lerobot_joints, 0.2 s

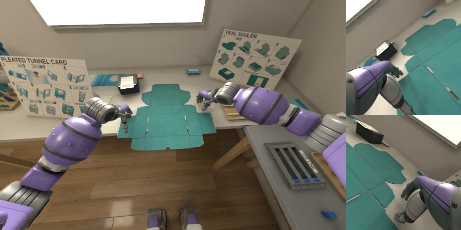R joints 73 48 -69 91 40 -44 38, 581 -198 827, 7 2 -100, 96 26 7, 42, tips 15 17 125, 21 74 126, 4 74 125, -12 75 122. L joints 41 36 -28 110 22 -78 35, 495 203 830, -6 0 -100, -100 -1 6, 96, tips 15 12 123, 21 -106 124, 4 -106 125, -12 -107 122. Torso joints 452. Base. Camera 151 -5 1328, 59 -4 -80, -7 -100 0
{"right_j1.pos": 73.2, "right_j2.pos": 48.0, "right_j3.pos": -69.4, "right_j4.pos": 91.1, "right_j5.pos": 39.6, "right_j6.pos": -44.1, "right_j7.pos": 37.7, "right_grip.pos": 44, "right_thumb_x.pos": 15.4, "right_thumb_y.pos": 16.9, "right_thumb_z.pos": 125.0, "right_index_x.pos": 21.0, "right_index_y.pos": 74.2, "right_index_z.pos": 125.5, "right_middle_x.pos": 4.1, "right_middle_y.pos": 74.3, "right_middle_z.pos": 125.3, "right_ring_x.pos": -12.4, "right_ring_y.pos": 75.3, "right_ring_z.pos": 121.7, "left_j1.pos": 41.0, "left_j2.pos": 36.2, "left_j3.pos": -28.1, "left_j4.pos": 109.9, "left_j5.pos": 22.1, "left_j6.pos": -77.9, "left_j7.pos": 35.2, "left_grip.pos": 100, "left_thumb_x.pos": 15.1, "left_thumb_y.pos": 12.0, "left_thumb_z.pos": 123.1, "left_index_x.pos": 21.1, "left_index_y.pos": -106.0, "left_index_z.pos": 124.1, "left_middle_x.pos": 3.9, "left_middle_y.pos": -106.2, "left_middle_z.pos": 125.1, "left_ring_x.pos": -12.5, "left_ring_y.pos": -106.9, "left_ring_z.pos": 121.5, "t1.pos": 451.8, "forward.pos": 0.0, "left.pos": 0.0, "turn_left.pos": 0.0}

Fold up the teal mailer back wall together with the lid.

{"right_j1.pos": 75.1, "right_j2.pos": 48.6, "right_j3.pos": -69.7, "right_j4.pos": 92.0, "right_j5.pos": 41.4, "right_j6.pos": -45.5, "right_j7.pos": 37.3, "right_grip.pos": 43, "right_thumb_x.pos": 15.4, "right_thumb_y.pos": 18.9, "right_thumb_z.pos": 124.0, "right_index_x.pos": 20.9, "right_index_y.pos": 74.7, "right_index_z.pos": 125.4, "right_middle_x.pos": 4.1, "right_middle_y.pos": 74.2, "right_middle_z.pos": 125.0, "right_ring_x.pos": -12.4, "right_ring_y.pos": 75.2, "right_ring_z.pos": 121.7, "left_j1.pos": 42.7, "left_j2.pos": 36.2, "left_j3.pos": -27.7, "left_j4.pos": 110.6, "left_j5.pos": 23.3, "left_j6.pos": -80.0, "left_j7.pos": 34.8, "left_grip.pos": 100, "left_thumb_x.pos": 15.1, "left_thumb_y.pos": 12.0, "left_thumb_z.pos": 123.1, "left_index_x.pos": 21.1, "left_index_y.pos": -105.7, "left_index_z.pos": 124.2, "left_middle_x.pos": 4.0, "left_middle_y.pos": -106.2, "left_middle_z.pos": 125.3, "left_ring_x.pos": -12.5, "left_ring_y.pos": -106.9, "left_ring_z.pos": 121.5, "t1.pos": 451.6, "forward.pos": 0.0, "left.pos": 0.1, "turn_left.pos": 0.0}
